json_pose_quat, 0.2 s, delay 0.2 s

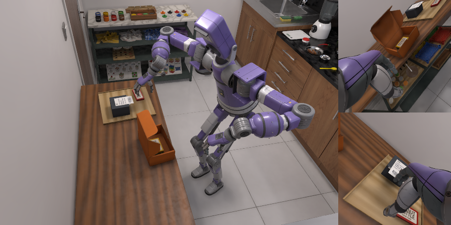R 428 -287 963, 0 0 -100, 98 -19 0, 75, tips 15 2 125, 21 92 126, 4 92 126, -12 92 122. L 368 330 993, 0 0 -100, -77 64 0, 40, tips 15 -19 124, 21 -74 126, 4 -75 126, -13 -75 122. Base. Camera 1030 932 2030, -40 -62 -67, -85 53 2
{"right": {"position": [0.428, -0.287, 0.963], "rotation": [0.002, -0.771, -0.636, -0.001], "gripper": 0.075, "thumb": [0.015, 0.002, 0.125], "index": [0.021, 0.092, 0.126], "middle": [0.004, 0.092, 0.126], "ring": [-0.012, 0.092, 0.122]}, "left": {"position": [0.368, 0.330, 0.993], "rotation": [0.001, 0.424, -0.906, 0.000], "gripper": 0.040, "thumb": [0.015, -0.019, 0.124], "index": [0.021, -0.074, 0.126], "middle": [0.004, -0.075, 0.126], "ring": [-0.013, -0.075, 0.122]}, "base": [0.000, 0.000, 0.000]}

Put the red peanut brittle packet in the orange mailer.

{"right": {"position": [0.420, -0.391, 0.960], "rotation": [0.001, -0.772, -0.636, -0.001]}, "left": {"rotation": [0.001, 0.424, -0.906, -0.001]}}
